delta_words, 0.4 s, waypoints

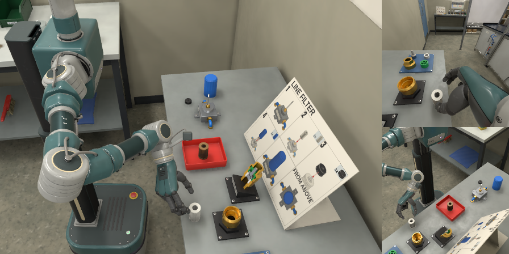R 3 875 568, 54 83 -13, -23 0 -97, 57, tips 15 11 124, 23 82 125, 7 82 125, -10 40 66, -22 39 60. Base. Camera 968, 1 70 71, 100 -1 0

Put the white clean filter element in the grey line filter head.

R right 10 down 30 tipaway 0 close 17t500509500i500494500m500493500r500500498l501500499 B500499500
